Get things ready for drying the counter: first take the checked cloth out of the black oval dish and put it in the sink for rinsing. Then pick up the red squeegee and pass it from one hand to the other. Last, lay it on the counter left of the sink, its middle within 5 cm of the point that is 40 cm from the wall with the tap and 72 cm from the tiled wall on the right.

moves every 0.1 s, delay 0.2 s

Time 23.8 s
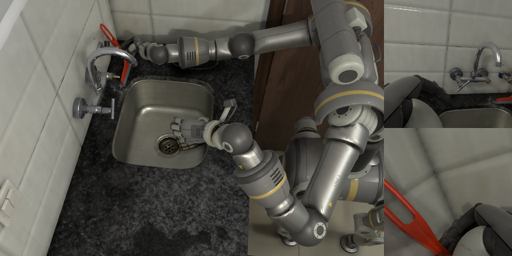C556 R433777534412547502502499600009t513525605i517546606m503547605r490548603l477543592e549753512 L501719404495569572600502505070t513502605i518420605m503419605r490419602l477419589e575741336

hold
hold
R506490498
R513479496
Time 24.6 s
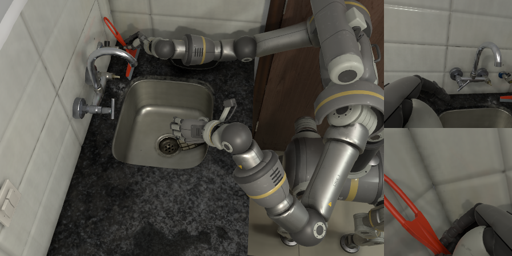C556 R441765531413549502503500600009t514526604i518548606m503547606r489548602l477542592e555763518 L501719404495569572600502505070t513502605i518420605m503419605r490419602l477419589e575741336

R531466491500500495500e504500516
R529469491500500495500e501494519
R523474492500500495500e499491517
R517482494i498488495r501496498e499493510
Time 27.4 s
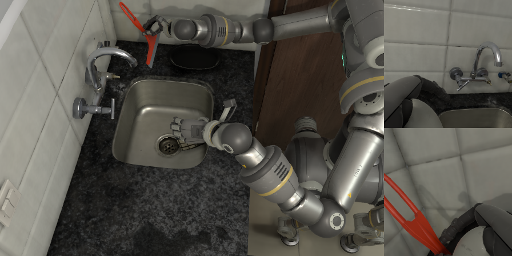C556 R460745526419558502503500600009t513526604i519547606m503547606r490548602l477542592e568742521 L501719404495569572600502505070t513502605i518420605m503419605r490419602l477419589e585731339

R500500500
hold
hold
hold
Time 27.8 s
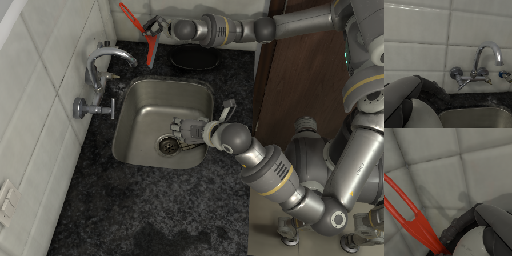C556 R460746525419558502502500600009t513526604i519547606m503547606r490548602l477542592e569742520 L501719404495569572600502505070t513502605i518420605m503419605r490419602l477419589e585731339

R507498489499496502500 L500502500502501500500
R515499476498492504500 L498505499505503499500
R522500466498489505500 L498507499507505499500
R524499458498486506500e519524507 L498508500508506499500
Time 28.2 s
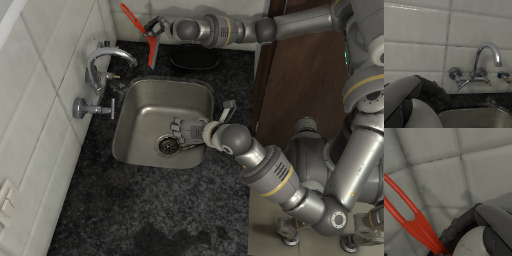C556 R463745520417556496497501600009t513526604i519547606m503547606r490548602l477542592e572746522 L501720404497566575600501503070t513502605i518420605m503419605r490419602l477419589e586732339

R525500455498484506500e519522507 L498509500508506498500
R525500455497484506500e518521504 L498509499509506498500
R525501454497484507500e517519501 L498509499509506498500
R524502454497484507500e516517500 L497510500509506498500
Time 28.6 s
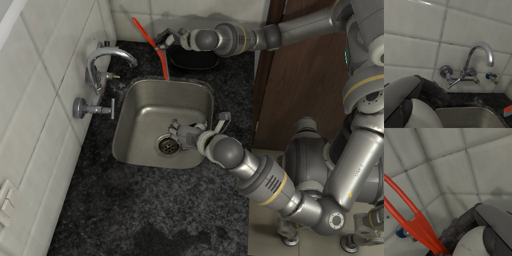C556 R474745500416548476474503596009t513526604i519547606m503547606r490548602l477542592e580756524 L500723404506556582600499494070t513502605i518420605m503419605r490419602l477419589e586736341

R522502454497484506500e514515499 L497508500509506498500
R521503454497484506500e512513498 L498510500508507498500
R520503453498484507500e512512497 L498510500508507498500
R520503453498483507500t500520493i498487495m501494497r500496498e511510495 L498509500509506498500
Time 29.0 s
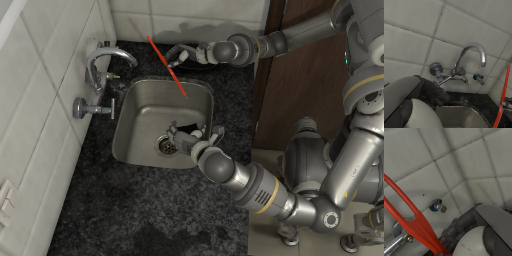C556 R484746479420538454451504587009t513526604i519547606m503547606r490548602l477542592e586763523 L500727405516545588599497483070t513502605i518420605m503419605r490419602l477419589e585741345

R519503453497483507500e509509494 L497509500509506498500
R517504453497484507500e506508494 L497509500508506498500
R516505453497484507500e504507492 L497510500508506498500
R515504453497483507500e504505491 L497509500509506499500
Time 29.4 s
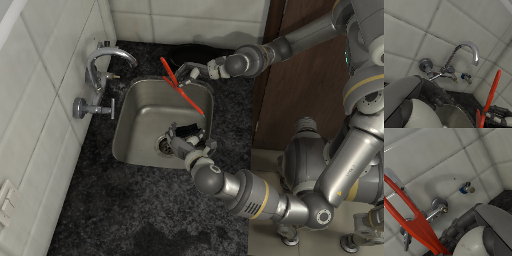C556 R492747457431528434431500572009t513525604i518547606m504547605r489547602l477542592e590767520 L499731405526532591596497474070t513502605i518420605m503419605r490419602l477419589e583746350

R514505454497483507500e502503490 L498509500509506499500
R513506454497483506500e500502488 L498509500508506498500
R512506455498484506500r501498499e498502487 L497510500508506498500
R510505459498486506500e497500486 L497509500508505498500
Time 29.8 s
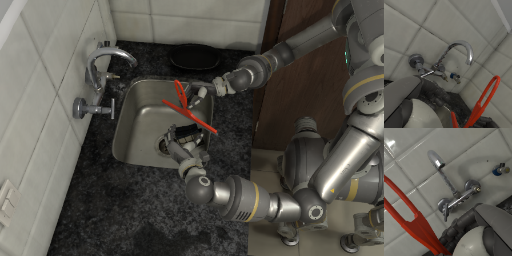C556 R499749436448518417415495552009t513525604i518547606m504547605r489547601l477542592e591769516 L498735405535519592593498464070t513502605i518420605m503419605r490419602l477419589e580749355

R508504466498488505500e497499488 L498507501506504498500
R507503475498491504500e497499490 L499504501504504499500
R504502487499495502500e499500495
L500501500501500500500
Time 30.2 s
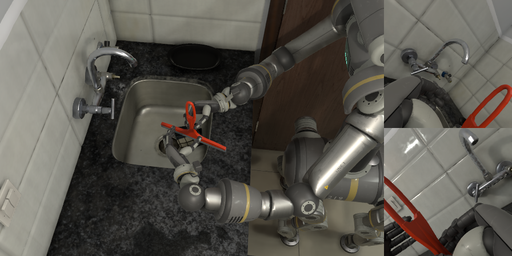C556 R503751420462512408408489536009t513525604i518547606m504547605r490548602l477542592e590769510 L497738405542509590591500458070t513502605i518420605m503419605r490419602l477419589e577750359

hold
hold
hold
hold
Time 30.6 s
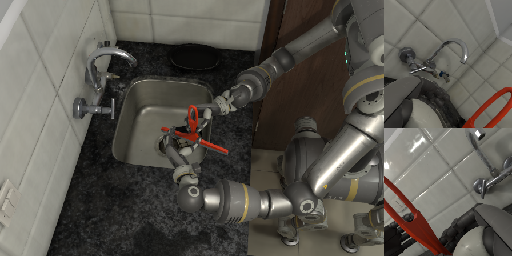C556 R503751419464511407407489535009t513525604i518547606m504547605r490548602l477542592e589769510 L498738405542508590591500458070t513502605i518420605m503419605r490419602l477419589e577751360

R500501500
hold
hold
hold
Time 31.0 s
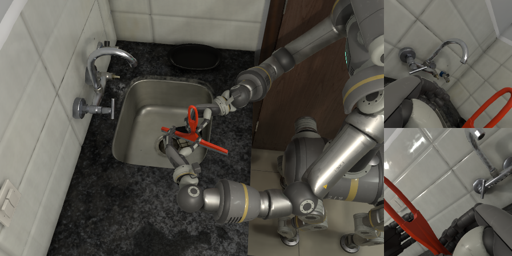C556 R503751419464511408407489535009t513525604i518547606m504547605r490548602l477542592e590769509 L497738405542508590591500458070t513502605i518420605m503419605r490419602l477419589e577751360

L503501505t500498500i500505500m500503500r500504500l500503501
L506501510500499500500t500496500i500506500m500505500r500505500l500504502
L509501515501498500500i500506500m500505500r500505500
L511501518501498500500t500497500i500506500m500505500r500505500l500504501
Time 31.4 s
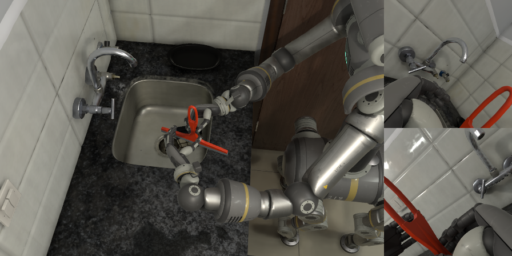C556 R503751419464511408407489535009t513525604i518547606m504547605r490548602l477542592e590769509 L499738407542508591591500458065t513500605i518424605m503422605r490422602l477421590e578752360

L509501517500498500500t500497500i500506500m500505500r500505500l500506501
L506501514t500497500i500506500m500505500r500505500l500507501
L504501510t500497500i500506500m500505500r500505500l500506500
L503500507t500497500i500505500m500505500r500505500l500505500
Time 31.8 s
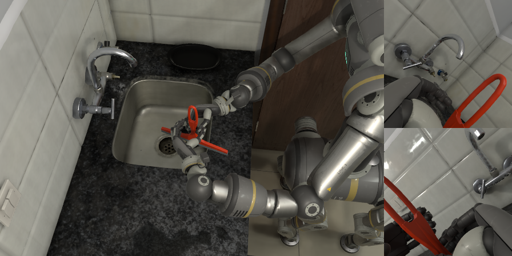C556 R503751419464511408407489535009t513525604i518547606m504547605r490548602l477542592e590769509 L503739414539508592592500461054t513496605i518431605m504428605r490428602l477428592e582756359

Lt500497500i500505500m500505500r500505500l500504500
Lt500496500i500505500m500505500r500505500l500505500
L500500500i500504500m500505500r500505500l500505500
Lt500496500i500504500m500505500r500505500l500504500
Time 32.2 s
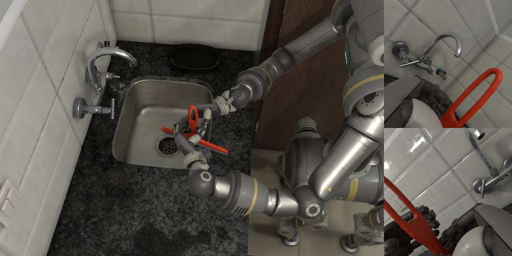C556 R503751419464511408407489535009t513525604i518547606m504547605r490548602l477542592e590769509 L503739416539508592592500461044t513493605i518438605m504434605r490434602l477435592e583757360

Lt500496500i500504500m500505500r500505500l500505500
Lt500495500i500504500m500505500r500505500l500505500
Lt500495500i500499500m500505500r500505500l500505500
Lt500494500m500505500r500505500l500505500
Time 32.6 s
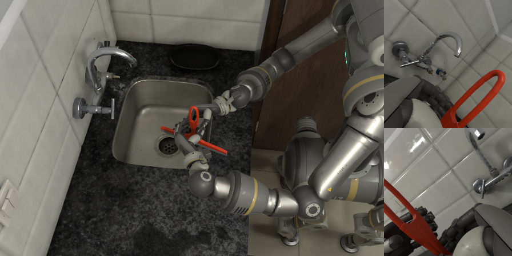C556 R503751419464511408407489535009t513525604i518547606m504547605r490548602l477542592e590769509 L503739416539508592592500461034t513488605i518442605m504441605r490441602l477441592e583757360

Lt500494500m500505500r500505500l500505500
Lt500494500m500500499r500505500l500505500
Lt500494499m500499499r500505500l500505500
Rt502521492i499489495m500495497r500498499 Lt500494499i500502500m500503499r500501500l500499500
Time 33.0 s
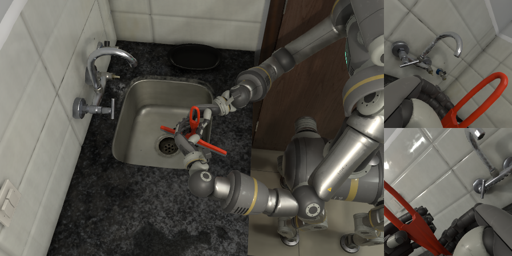C556 R503751419464511407407489535009t513525604i518546606m504547605r490548602l477542592e590769509 L503739416539508592592500461027t513482605i518440605m504444606r490446602l477447592e583757360

Lt501485496i500507499m500506499r500503499
Lt502478493i500511497m500508498r500505498
Lt502477492i500511497m500509497
Lt502477492i499511497m500510497l500501500
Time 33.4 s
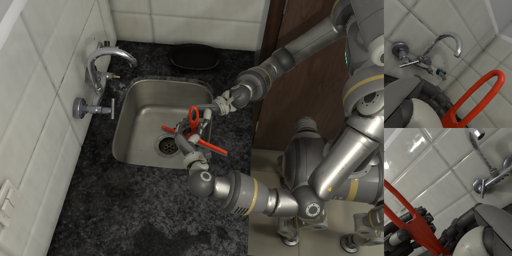C556 R503751419464511408407489535009t513525604i519547605m504547605r490548601l477542592e590769509 L503739416539508592592501461022t513478604i518442605m503444605r489446603l477447592e583757360

Lr501505498
hold
Rt501516495i498491497m500497499r500499500 Li500511497
R499500500t500506499i499497499m500499500r500499500
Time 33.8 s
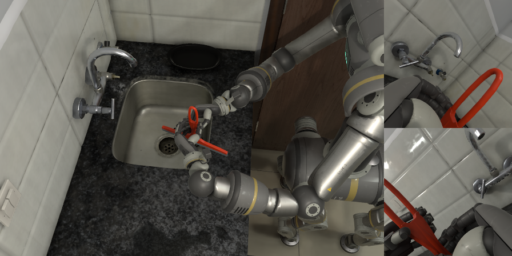C556 R503751419464512408407489535009t514525604i519547605m504547605r490548601l477542592e590769509 L503739416539508592592501461021t513478604i517442605m503445606r489446602l477447592e583757360

R499500499t500499500i501500500m500501500r500501500 L500500499
R498500499i501501500l500501500 L500500498
R499500501m500501500r500502500l500502500 L500500498
R504498511t500501500i500502500m500502500r500502500l500502500
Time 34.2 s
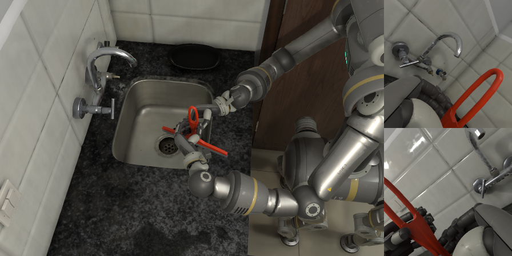C556 R503751419464511408407489535013t514522605i519547606m504547605r490548601l477543592e589769509 L503739415539508592592501461021t513478604i517442605m503445606r489447602l477447592e583757360

R509497524501501499500t500499499i500503500m500504500r500503500l500504500 L500500498
R509497532503504497500t500497499i500509500m500508500r500507500l500506500e505498531 L500500492496500502500
R507497532505507494500t499493500i499512500m500511500r500510501l500511500e502495528 L499501484492501504500t500478492m501509496r500502500
R503498523507510491500t499491500i499513499m500512500r500512501l499515501e498494515 L499503479488501506500
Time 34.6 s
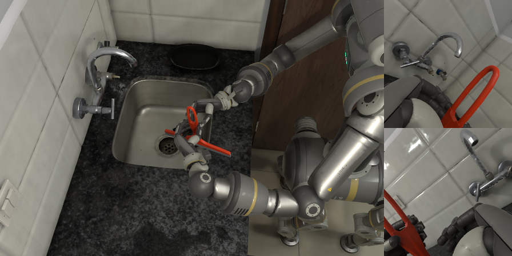C556 R506750428461514409408490537018t514521604i519551606m504552605r490552601l477547592e591769518 L503739414539511591592501461021t515478604i517442605m503446606r490448602l477447592e583756359

R499500514508511490500t499490500i499512499m500512500r500511501l500515501e494495502 L499505478485501508500
R497500510508512491500t500494500i500508500r499508500l500511500e491495495 L499506479484501508500
R496500510508512491500t500498500m499504500l500508499 L499509483484501508500t499478493r500503499
R496500510508512490500t500501500i500501500l500505499 L499510488484502508500
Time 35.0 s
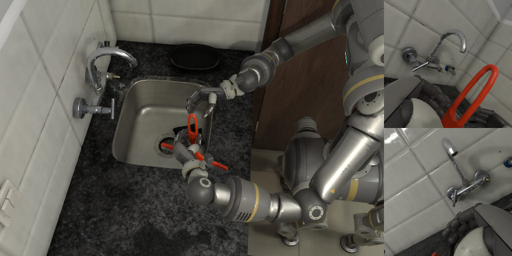C556 R505750436450530419414497552043t513510604i518567605m504566605r490566602l477565593e589766521 L503742404538533586591502459021t515477604i517442605m503446605r489448602l477447592e582750353

R496499510508512490500 L500511490484502508500
R495500510508511490500 L500511490484501508500
R495501510508511490500 L500511491484501508500
R496500510508512490500 L500512492484501508500t498478492
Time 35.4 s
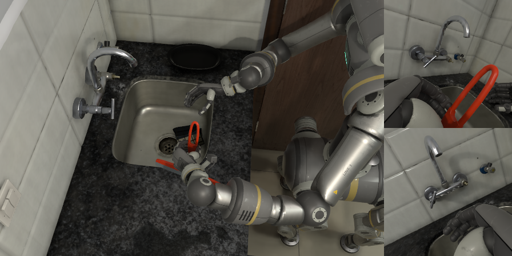C556 R503751441443547433425503566044t513511604i518568605m503567605r489568602l477569592e585764516 L502748399534558574590503456021t514478604i517442605m503446605r489448602l477447592e582746350

R496500510508512490500 L500512491484501508500
R495500509508511491500e487488487 L501512491484501508500
R496501509508510492500e488488489 L501512492484501508500
R497500507506509493500e491490490 L500512492484501508500
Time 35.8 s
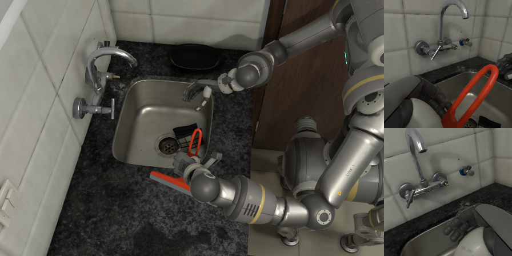C556 R501752446441563450438504578044t513511604i518568605m503567605r489568602l477569592e580760510 L502754394527578557589504454021t514478604i517442605m503445605r489448602l477447592e584743346

R497500505504507495500 L500512491484502508500
R498500503502503497500 L501513492485502508500
R500500501501501499500 L501513492484501508500
L500513492484501508500
